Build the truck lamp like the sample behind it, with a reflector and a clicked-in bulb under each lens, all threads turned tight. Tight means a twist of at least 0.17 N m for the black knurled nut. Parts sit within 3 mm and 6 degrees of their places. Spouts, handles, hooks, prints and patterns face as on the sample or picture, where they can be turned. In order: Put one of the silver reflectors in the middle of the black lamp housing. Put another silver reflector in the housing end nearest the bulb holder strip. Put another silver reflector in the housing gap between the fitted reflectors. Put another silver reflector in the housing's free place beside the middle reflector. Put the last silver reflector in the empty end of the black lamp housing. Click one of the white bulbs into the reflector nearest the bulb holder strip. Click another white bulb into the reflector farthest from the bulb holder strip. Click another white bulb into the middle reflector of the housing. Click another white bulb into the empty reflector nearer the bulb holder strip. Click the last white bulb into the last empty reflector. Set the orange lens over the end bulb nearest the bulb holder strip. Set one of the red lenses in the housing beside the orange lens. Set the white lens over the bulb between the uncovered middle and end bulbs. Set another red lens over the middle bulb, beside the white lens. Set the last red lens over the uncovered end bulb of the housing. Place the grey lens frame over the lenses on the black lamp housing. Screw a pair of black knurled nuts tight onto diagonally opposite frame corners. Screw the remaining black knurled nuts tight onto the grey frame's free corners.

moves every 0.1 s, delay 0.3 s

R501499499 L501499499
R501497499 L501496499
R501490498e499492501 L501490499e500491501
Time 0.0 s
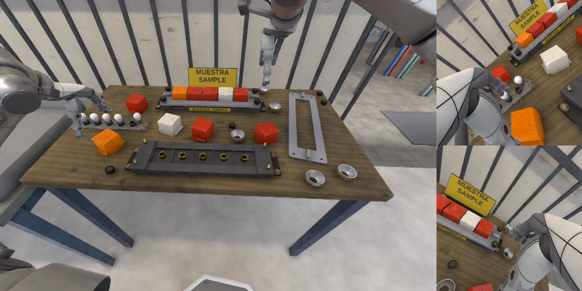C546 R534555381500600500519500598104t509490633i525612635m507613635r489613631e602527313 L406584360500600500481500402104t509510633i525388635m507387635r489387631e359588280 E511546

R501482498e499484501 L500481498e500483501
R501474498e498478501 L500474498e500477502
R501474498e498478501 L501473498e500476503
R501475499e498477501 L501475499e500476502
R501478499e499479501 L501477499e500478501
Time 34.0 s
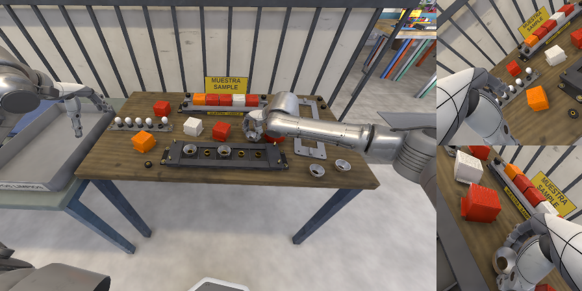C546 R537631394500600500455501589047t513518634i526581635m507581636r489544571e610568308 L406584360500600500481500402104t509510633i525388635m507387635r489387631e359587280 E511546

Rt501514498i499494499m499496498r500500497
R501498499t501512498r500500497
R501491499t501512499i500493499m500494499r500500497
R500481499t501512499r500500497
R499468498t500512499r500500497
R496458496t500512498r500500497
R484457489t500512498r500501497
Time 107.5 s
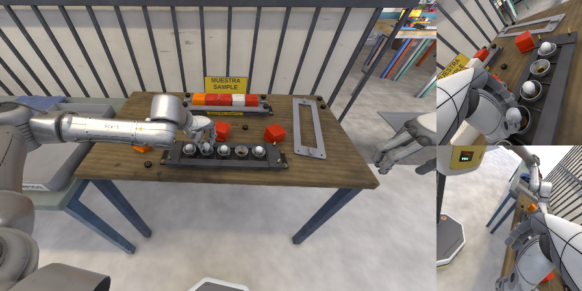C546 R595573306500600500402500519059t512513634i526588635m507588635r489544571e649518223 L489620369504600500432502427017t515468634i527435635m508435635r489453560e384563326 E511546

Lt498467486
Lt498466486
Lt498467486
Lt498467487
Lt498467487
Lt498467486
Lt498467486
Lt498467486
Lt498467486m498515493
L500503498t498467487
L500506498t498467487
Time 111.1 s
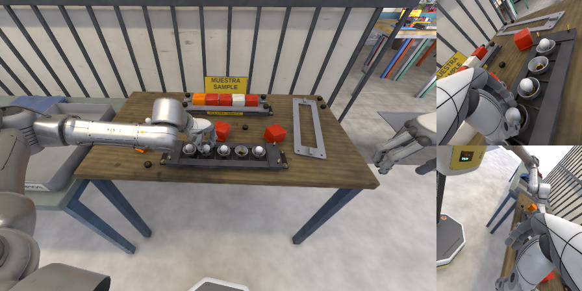C546 R595573306500600500402500519059t512513634i526588635m507588635r489544571e649518222 L489622369504600499432502427026t515472634i525429636m507430635r489453561e384565326 E511546

L490479505t500501500
L480476512r500500503
L468480520i500501500
L459488526t500499500r500500501
L455494529500500501500e484478486
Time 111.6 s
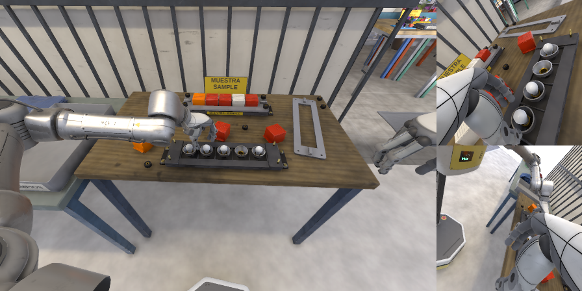C546 R595573306500600500402500519059t512513634i526588635m507588635r489544571e649518222 L485614371504600499432502427048t513481634i526417635m507418635r489457570e381558325 E511546

L454497530e486480488
L454499530
L453499530501500501500
L453499529
L454499529
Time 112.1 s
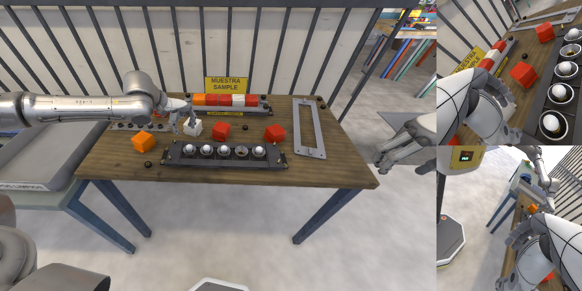C546 R595573306500600500402500519059t512513634i526588635m507588635r489544571e649518223 L463611386503600499431501427047t513481634i526418635m507418635r489457571e373548317 E511546

L454499529500499501500
L454499529
L456501528501500502500
L458503527
L462507524e507504509
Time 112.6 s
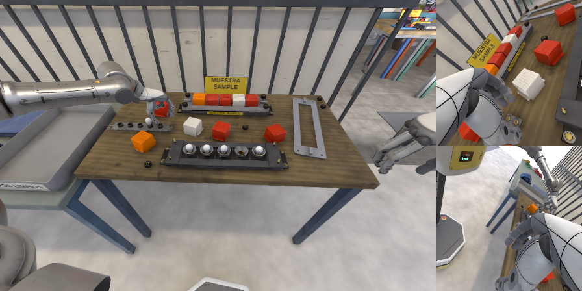C546 R595573306500600500402500519059t512513634i526588635m507588635r489544571e649518222 L439611402502600499432501427047t513481634i526418635m507418635r489457571e370544314 E511546

L467509521
L478511514
L488513506
L495508502
hold
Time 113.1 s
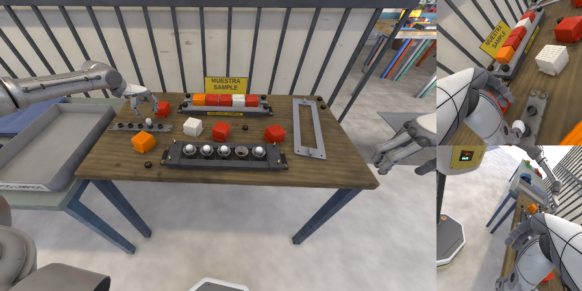C546 R595573306500600500402500519059t512513634i526588635m507588635r489544571e649518222 L422616414501600500431500427047t513481634i526418635m507418635r489457571e372547317 E511546

L500499499500500501500
hold
hold
L501504499t500499500i500502500m500501500
L501510498t501496500i500505500m500504500
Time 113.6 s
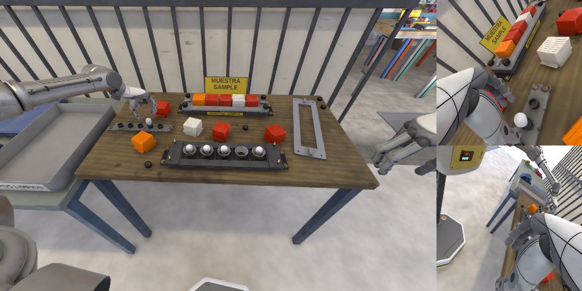C546 R595573305500600500402500519059t512513634i526588635m507588635r489544571e649518222 L420618415500600500431500427047t513481634i526418635m507418635r489457571e373549317 E511546

L501516498m500504500
L500517499t501496500i500505500m500504500
L500511499t500497500i500505500m500504500
L500504499t500497500i500505500m500504500
Lt500497500i500505500m500504500
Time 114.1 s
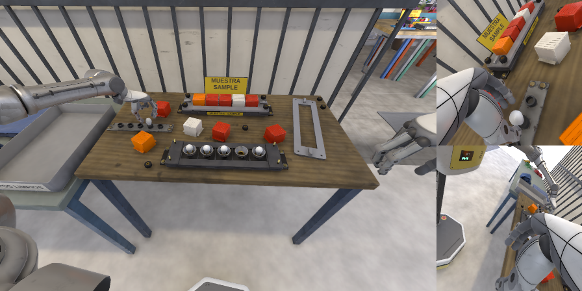C546 R595573306500600500402500519059t512513634i526588635m507588635r489544571e649518222 L420624415500600500431500427038t514477634i526423635m507422635r489457571e374552318 E511546

Lt500497500i500505500m500504500
Lt500497500i500505500m500504500
Lt500497500i500505500m500504500
Lt501497500i500505500m500504500
Lt501496500i500505500m500504500
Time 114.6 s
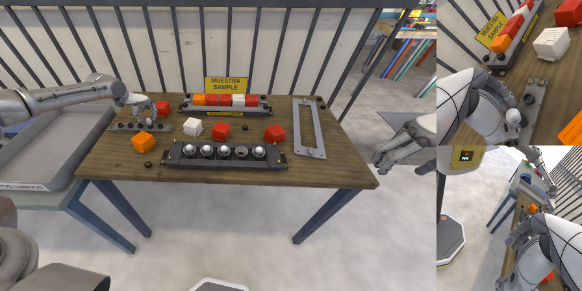C546 R595573305500600500402500519059t512513634i526588635m507588635r489544571e649518222 L420625415500600500431500427027t515473634i526431635m507428635r489457571e374552318 E511546

Lt500501500i500500499m500504500
Li499500499m500504500
Lm500504500
L500498499t500497500m500499500
L500491499t501486497i499505499m500503498r500500499
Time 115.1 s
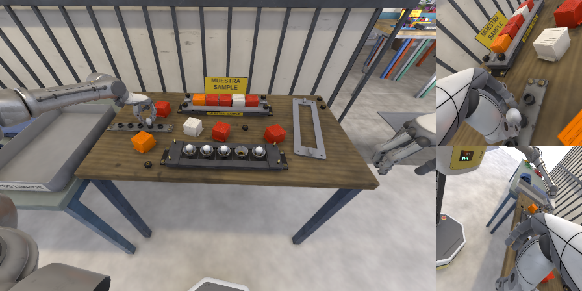C546 R595573306500600500402500519059t512513634i526588635m507588635r489544571e649518222 L420625415500600500431500427022t515473634i526434635m507434635r489457571e374552318 E511546

L501482498t502481495i499508498m500506497r500500497
L504471497t501482495i499509497m499508496
L510462494t501481494i498511496m499510496r500500497
L523461488t502478493i498513495m499511495r500500497e499481499
L536466483t502475492i498513495m500511495r500500497e500480498
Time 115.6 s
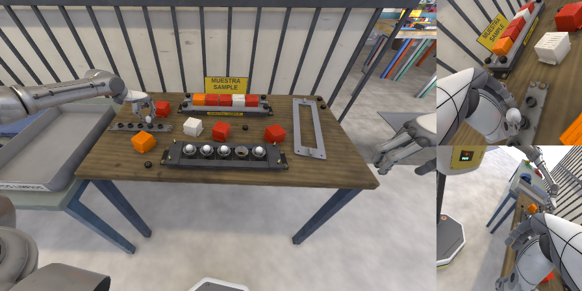C546 R595573305500600500402500519059t512513634i526588635m507588635r489544571e649518222 L421619415500600500432500427019t515469634i526434635m507434635r489457569e373549317 E511546

L546478478t502472490i498515494m500512494r500500497
L550488476t503469488i497516494m499514493r500499497
L552495475t503468487i497517494r500499497
L552498475t503468487r500499497
L552500475t503469488i496518493r500499498
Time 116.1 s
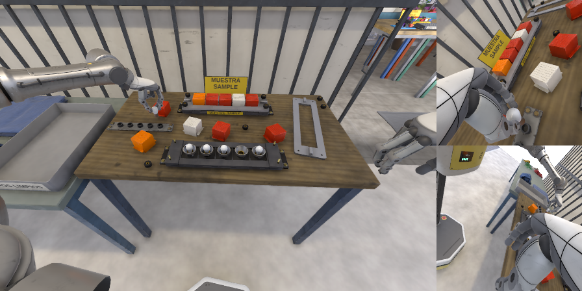C546 R595573306500600500402500519059t512513634i526588635m507588635r489544571e649518223 L439604406500600500432500427017t515469634i526435635m507436634r489456564e372541316 E511546

L552500475t502469488
L553500475t502469488r500498499
L552499474t502469488e519508518
L552499474t502469488m501513494
L552499475t502469488
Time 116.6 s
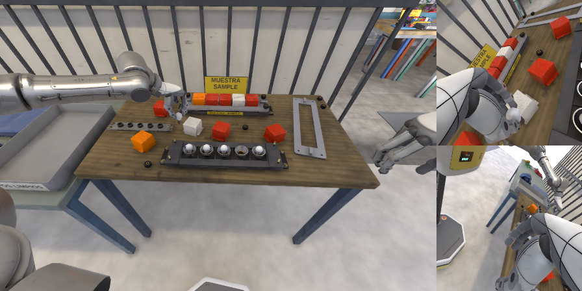C546 R595573306500600500402500519059t512513634i526588635m507588635r489544571e649518222 L466604394500600500432500427016t516468634i525434635m505436634r489454561e378545323 E511546

L552499475t502469488
L552499475t502469487
L551499475t502469487
L551501475t501469488
L549505476t501469488i497519492e541511520
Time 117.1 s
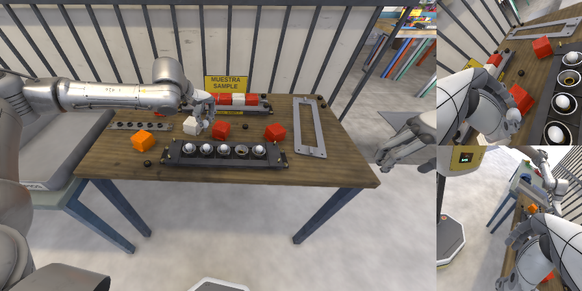C546 R595572306500600500402500519059t512513634i526588635m507588635r489544571e649518222 L494603381500600500432500427017t516468633i525434635m506436634r489453560e392549333 E511546

L546509478t501470488e540512517
L537516482t501469488
L528524485t501469488
L516524491t501469488
L506520495t501469488
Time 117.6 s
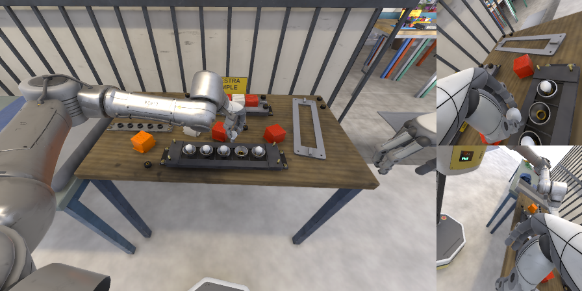C546 R595573305500600500402500519059t512513634i526588635m507588635r489544571e649518222 L518609369500600500432500427017t516468634i525434635m506436634r489453560e411557342 E511546

L501511498t501469488
Lt501469488
Lt501469488
Lt500469488
Lt500469488
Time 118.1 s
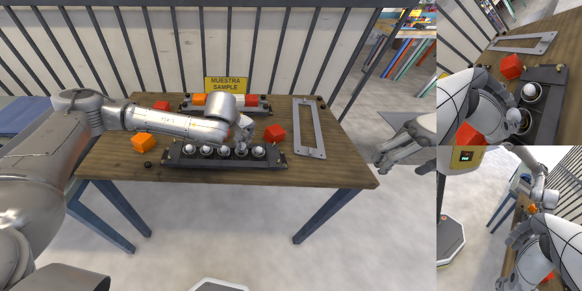C546 R595573305500600500402500519059t512513634i526588635m507588635r489544571e649518222 L523617367500600500432500427017t516468634i525434635m506436634r489453560e416564343 E511546

L498499499t500469488
L497499499t500469488
Lt500470488
Lt500470488
Lt500470488
Lt500469488
Lt500470488
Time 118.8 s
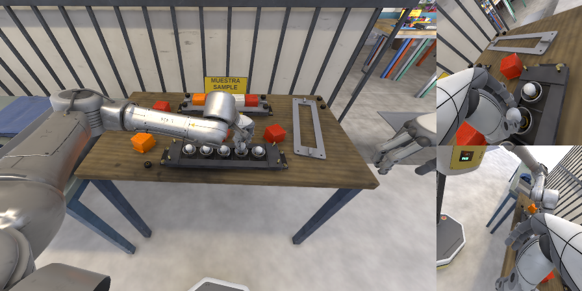C546 R595573305500600500402500519059t512513634i526588635m507588635r489544571e649518222 L522617367500600500432500427017t516468634i525434635m506436634r489453560e415564343 E511546

L498500500t500470488
L498502501499500499500t499470488
L498504501498500498500t499470488m500513494
L499504501498500497500t499470488
L499505500t499470488
L499507500t499470488
L499506499t499469488
Lt499469488
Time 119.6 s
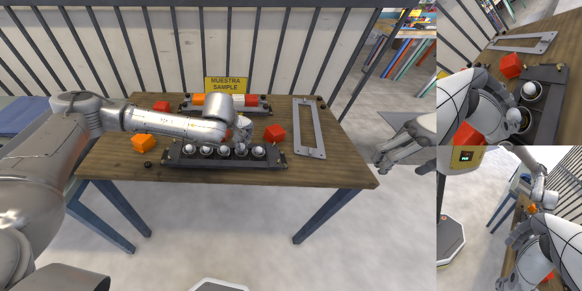C546 R595573305500600500402500519059t512513634i526588635m507588635r489544571e649518222 L522619368503600497432500427017t516468634i525434635m507436634r489453560e414566342 E511546

Lt499469488
Lt499470488
Lt499470488
Lt499470488
Lt499470488m499512494
Lt499470488
L500499499t499470488
Lt498470488
Lt498470488
Lt498470488
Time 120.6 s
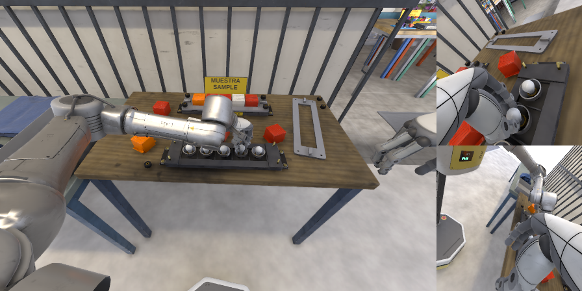C546 R595573305500600500402500519059t512513634i526588635m507588635r489544571e649518222 L522621368503600497432500427017t516468634i525434635m507436634r489453560e414567342 E511546

L499500500t498470488
L499503499t498470488
L499506499t498470488
L499508499t498470488
L499509499t498469488m499512495
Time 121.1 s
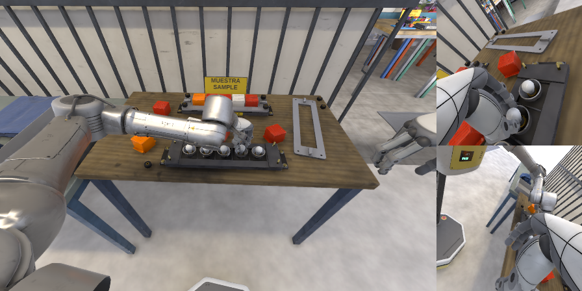C546 R595573306500600500402500519059t512513634i526588635m507588635r489544571e649518222 L522621368503600497432500427017t516468634i525435635m507436634r489453560e414568342 E511546

L498513500t498469488
L498515500t498468488m499511496
L499515500t504466487i498515494m499512494
Lt504466487
L498511500t504466487e500502500
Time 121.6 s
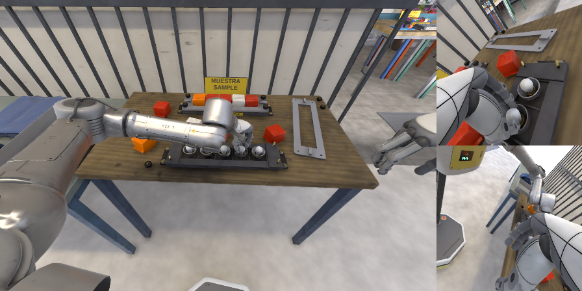C546 R595573306500600500402500519059t512513634i526588635m507588635r489544571e649518224 L523623369503600498431501427017t515470634i525436635m506438634r489453560e415570342 E511546

L498507500t504466487
L499503500t504466487
L499499499t504466487
L499499499t504466487
Lt504467487
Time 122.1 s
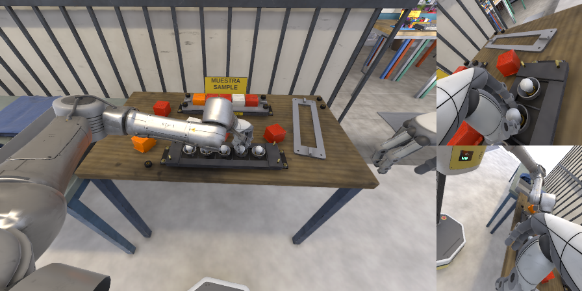C546 R595573306499600500402500519059t512513634i526588635m507588635r489544571e649518224 L523622368503600497431500427016t515470634i525436634m505438633r489453560e415568342 E511546

L499499499t504466487
Lt504467487
Lt502474491i498511496m500509496
L499500500t501491498i499504499m500503499
Lt500501500i500499500m500500499
Lm500499500
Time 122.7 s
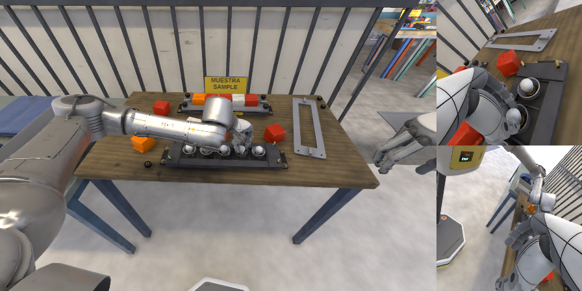C546 R595573306500600500402500519059t512513634i526588635m507588635r489544571e649518223 L522622368503600497431500427018t515470634i526435635m505437634r489453560e414568342 E511546

Li500499500
Lt500500499i500499500m500499500
L499499499t500502500i500497500m500497500
L499498499t499505500i500491500m500490501r500501503
L499496499t499508500i500488500m501485501r500501506
L499490499t499509500i500487500m501485501r500501506
L497483500t498509500i500488500m501487500r500501506
L487476501500499500500t498509500i500489500m501489500r500502505
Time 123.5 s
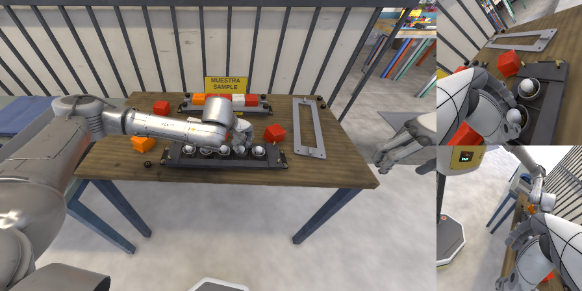C546 R595573306500600500402500519059t512513634i526588635m507588635r489544571e649518222 L522622368503600497432500427034t514477634i526426635m506427634r489454563e414567342 E511546

L473474503500498500500t498510500i500489500m500489500
L458481506500497500500t498511500i500489500m500489500r500501502
L447491508500497500500t498511500i500489501m500489501e457485482
L441497509500497501500i500492500m500492500e453487477
L440499509500496501500e456486475
